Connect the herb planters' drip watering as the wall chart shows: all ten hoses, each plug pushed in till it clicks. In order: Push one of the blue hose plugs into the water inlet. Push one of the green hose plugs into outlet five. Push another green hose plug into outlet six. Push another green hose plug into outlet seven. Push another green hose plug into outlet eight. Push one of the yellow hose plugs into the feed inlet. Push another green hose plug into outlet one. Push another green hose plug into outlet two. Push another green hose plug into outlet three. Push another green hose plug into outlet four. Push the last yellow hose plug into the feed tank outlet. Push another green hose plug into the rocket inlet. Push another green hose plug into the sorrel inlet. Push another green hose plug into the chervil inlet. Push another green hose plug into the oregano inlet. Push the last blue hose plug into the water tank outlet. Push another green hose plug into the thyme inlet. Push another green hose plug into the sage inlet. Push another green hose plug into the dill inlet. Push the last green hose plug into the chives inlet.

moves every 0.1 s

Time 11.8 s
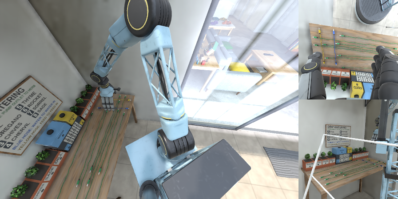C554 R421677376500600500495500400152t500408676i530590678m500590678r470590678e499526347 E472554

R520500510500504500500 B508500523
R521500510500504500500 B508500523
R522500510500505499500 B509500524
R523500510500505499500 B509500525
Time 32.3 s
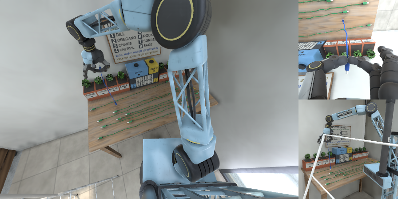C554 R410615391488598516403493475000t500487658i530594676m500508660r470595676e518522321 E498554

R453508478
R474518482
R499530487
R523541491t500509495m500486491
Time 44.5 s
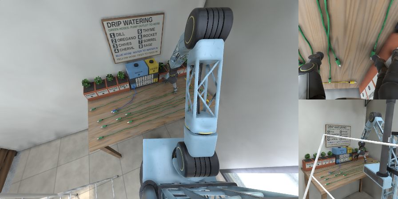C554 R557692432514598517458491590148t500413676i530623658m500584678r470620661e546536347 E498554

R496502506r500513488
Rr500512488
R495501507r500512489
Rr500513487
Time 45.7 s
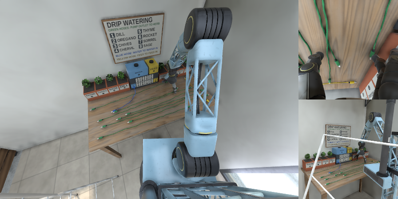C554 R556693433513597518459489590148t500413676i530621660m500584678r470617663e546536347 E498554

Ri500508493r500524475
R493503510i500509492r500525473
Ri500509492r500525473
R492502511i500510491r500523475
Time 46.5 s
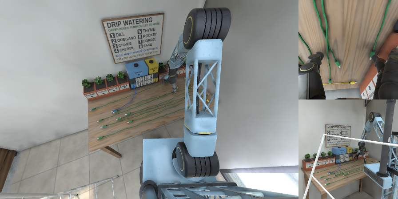C554 R556693433514597519460488591148t500413676i530621661m500584678r470618663e545536347 E498554

Ri500510491r500525472
Ri500514487r500526471
Rr500527470
Ri500514485r500527469
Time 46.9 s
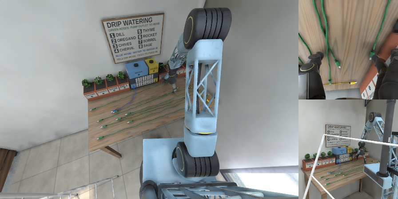C554 R555693433513597519460488591148t500413676i530621660m500584678r470618662e545536347 E498554

R492502513i500514487r500528468
R491502514i500515485r500529466
Ri500514486
R490502515i500516484
Ri500516483
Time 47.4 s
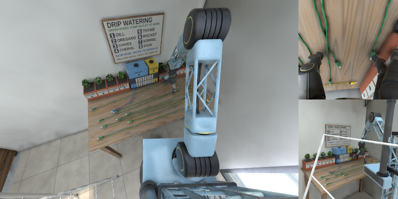C554 R555693433513597519460488591148t500413676i530622659m500584678r470619662e545536347 E498554

R490503516
R489503516
Ri500516483
R489502517
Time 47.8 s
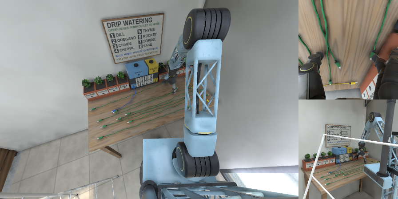C554 R555694433513597519460487591148t500413676i530621660m500584678r470620662e545536348 E498554

R489502517i500519479
R488503517i500517481r500528467
R487503518i500518481
hold
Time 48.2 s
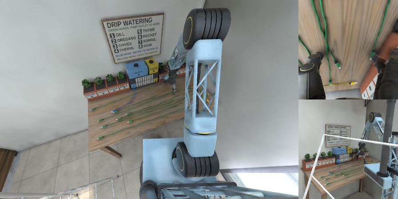C554 R555694433512597520460486591148t500413676i530621660m500584678r470619662e545536348 E498554

R487503518i500520478
R487504518i500521477
R486504519
Ri500522476
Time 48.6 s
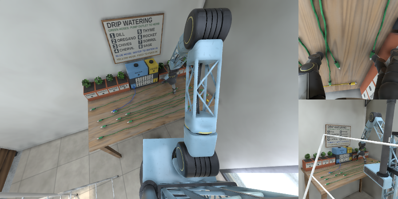C554 R555694433512597520461486591148t500413676i530621660m500584678r470619662e545536348 E498554

R486504519i500522475
R485504520i500523474
R485504520i500523473
R485504521i500523474r500528467
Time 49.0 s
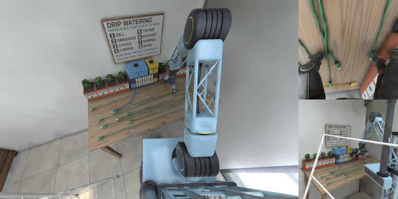C554 R555694433511597521461485591148t500413676i530621660m500584678r470620661e545537348 E498554

R485504521i500523473
R484504521
R484505521i500525471
R499502503500500500500i500524473m500501500
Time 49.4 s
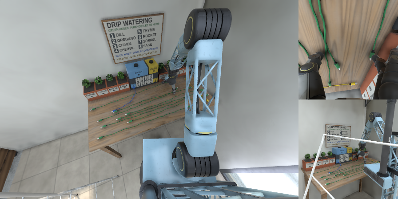C554 R554695433511597522461483591148t500413676i530620661m500584678r470619662e545537348 E498554

R499502503i500526469
Ri500525470r500527467
R494503510i500518476
R494502511i500516478r500516478
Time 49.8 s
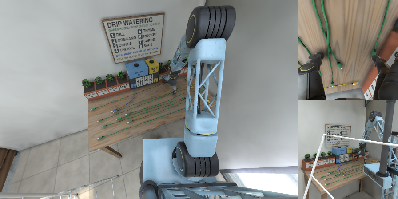C554 R557694431511597523463482591148t500414677i530632650m500585678r470632649e547535346 E498554

Rt500500499i500506492m500499500r500507491
Rt500503499i500496504m500496500r500496504
R494502512498498499500t500507500i500493507m500492500r500493507
R495503509t500510500i500495505m500490500r500495505
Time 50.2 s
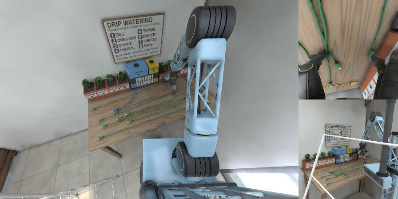C554 R556694432510596525462480590138t500418676i530623658m500579679r470623658e547535345 E498554

Rt500510500m500490500
Rt500509500m500490499
Rt500507500m500489500
Rt500506500m500489500
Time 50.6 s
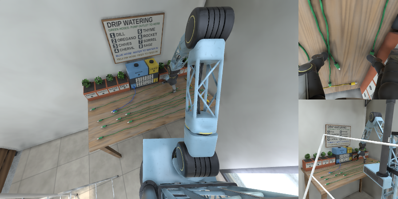C554 R556695432510597524462482591115t500428676i530621660m500566678r470621661e547535346 E498554

Rt500506500m500489500
Rt500507500m500489500
R497502503t500508500m500489500
Rt500509500m500489500
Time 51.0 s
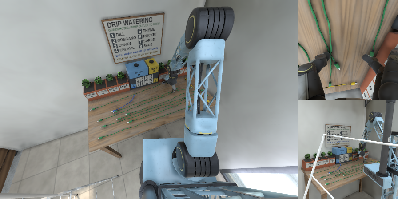C554 R555695432510597524462482591094t500435676i530621660m500553678r470621661e547535346 E498554

Rt500509500m500488494
Rt500509500m500488489
Rt500509500m500489485
Rt500509499m500490487
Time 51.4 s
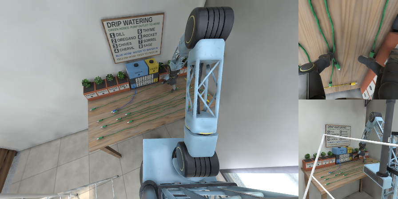C554 R555695432510597523462482591069t500445676i530621660m500537665r470621661e547535346 E498554

Rt500509498m500491492
Rt500510493m500490497
Rt500511488m500490499
Rt500511485m500489500
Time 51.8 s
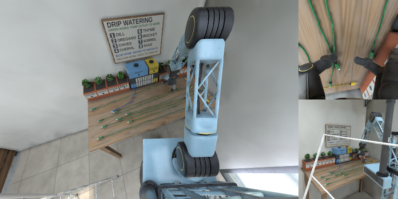C554 R555695432510597523462482591044t500458668i530621660m500525660r470621661e547535346 E498554

Rt500510488m500495500
Rt500509493m500495500
Rt500508497
Rt500507500
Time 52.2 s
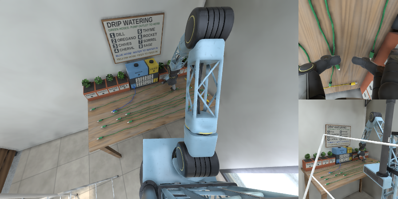C554 R555695432510597523462482591027t500469657i530621660m500519660r470621661e547535346 E498554

Rt500506500
Rt500507500
Rt500505500
Rt500505500
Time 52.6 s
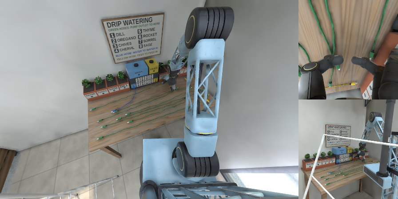C554 R555695432510597523462482591020t500475658i530621660m500519660r470621661e547535346 E498554

Rt500501500
Rt500501499i500503497m500496498r500503497
Rt500504498i500499500m500491496r500500499
Rt500508496i500496503m500486493r500496503
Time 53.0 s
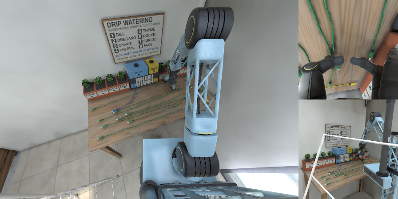C554 R555695433511597523462482591011t500478657i530618663m500513657r470617663e547536346 E498554

Rt500502501i500503498m500503502r500503497
Ri500506495m500508504r500506495
Ri500506495r500506495
R501498501i500506495r500507494
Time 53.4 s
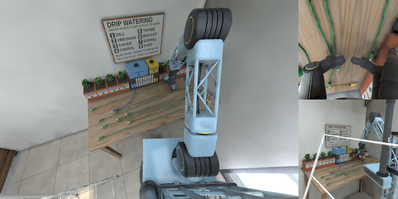C554 R555695433511597521461485591015t500480658i530617664m500518660r470616664e546536347 E498554

R501488501i500507494r500507494
R500476501i500507493r500508493
R499468501r500509492
R498468501i500507493r500509492
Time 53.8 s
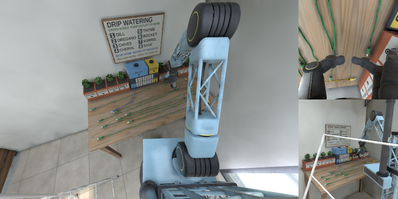C554 R555686432511597521461485591016t500479658i530619662m500518660r470617663e547532342 E498554

R499479502i500509492r500509491
Ri500510491r500510490
R500498502i500509491r500510490
Ri500509491r500511489
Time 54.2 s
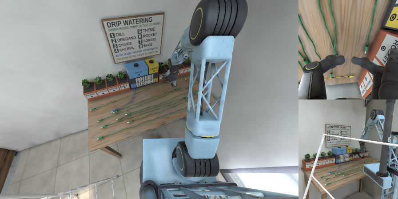C554 R555682432511597521461485591016t500479658i530620661m500518660r470621660e548530339 E498554

R500500502500500500500i500508491r500509491
R505506499498499499500i500511489r500507494
R512514497496498498500i500512488
R516522496495497497500i500511488
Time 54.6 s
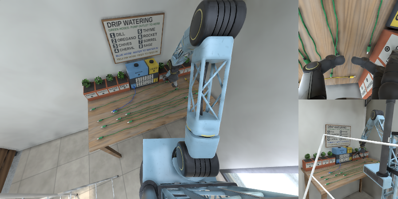C554 R558685431512597520458487590016t500479658i530625656m500518660r470632649e549531341 E498554

R516526497494497497500i500505494r500498502
R511522499i500501499r500496504
R506516500492501498500
Ri500501499r500489511
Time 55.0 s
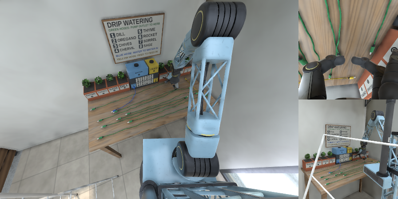C554 R561689431512596524454484588016t500479658i530625657m500518660r470637644e550532342 E498554

R504511499i500501499r500487513
Rt500499500m500501500r500486514
Rt500495500m500505500r500484516
R503512499t500492500m500508500r500482517
R503512500t500489500m500511500r500480518
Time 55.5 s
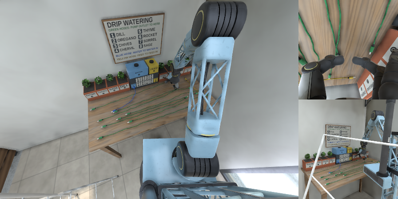C554 R561688432511596524454483587023t500476658i530624658m500522660r470636645e551532342 E498554

R502512500t500488500m500511500r500478520
R501513500t500488504m500512504r500476521
R501513500t500488509m500512509r500474522
R501513501t500488514m500508512r500473523
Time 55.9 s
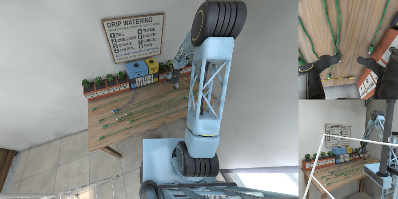C554 R560688432511596525455482587051t500462662i530624658m500537664r470635647e550532342 E498554

R501514501t500489514m500506512r500472523
R501514501486502496500t500490509m500511509r500470524
R501514502t500490505m500513506r500469524
R500515502t500490501m500513502r500468525
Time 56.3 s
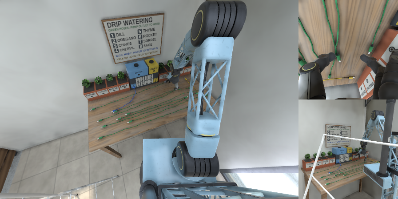C554 R560688432511596525455482588078t500448676i530624658m500550678r470634647e550532342 E498554

R500516503t500489500m500512501r500467526
R499516504t500488500m500512500r500466526
R499516504486501496500t500487500m500512500r500465527
R499516505t500487500m500512500r500463528
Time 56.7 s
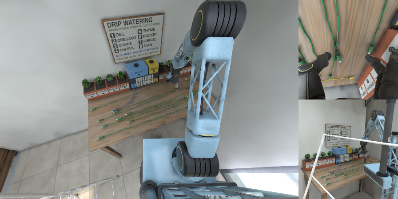C554 R559688432511596525456482588107t500435676i530624658m500564678r470634647e550532342 E498554

R498517506t500486500m500511500r500462529
Rt500488500m500511500r500461529
R498517507486500495500t500489500m500511500r500460530
R497517508m500510500r500459531
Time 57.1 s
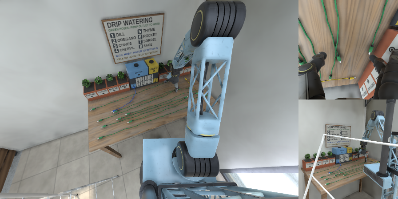C554 R559688432511596524457483589135t500420677i530624658m500579679r470635646e549532342 E498554

Rt500493499r500458532
R496517510r500457532
R496517510486499496500r500456533
R495517511r500455534
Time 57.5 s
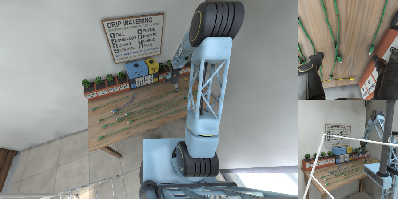C554 R559688431511597523458483589148t500414676i530624658m500585679r470636645e549532343 E498554

R495517512r500453534
R495518513r500452535
R495518513r500451536
R494519514486498495500r500450536
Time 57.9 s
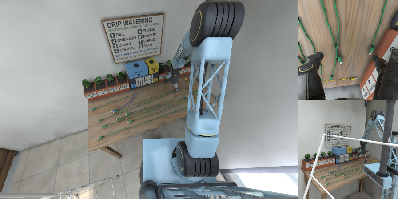C554 R558688431511597523459484590149t500413675i530624658m500585679r470636645e549532343 E498554

Rr500449537
R494519515r500449537
R494519516
R493519517
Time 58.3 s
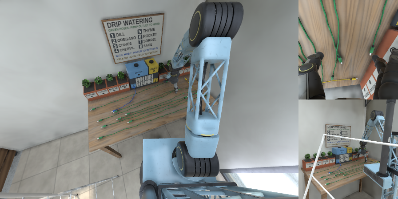C554 R558688431511597522460484591149t500413675i530624658m500585679r470637644e548532343 E498554

R493520517
R493520518
R492520519486496495500
R492521519
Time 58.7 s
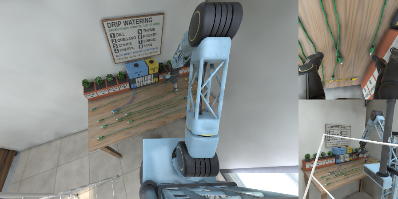C554 R558688431512597521461485591149t500413675i530624658m500585679r470637643e548532343 E498554

R492521520
R492522521
R491522521
R491522522
R491522522486494495500
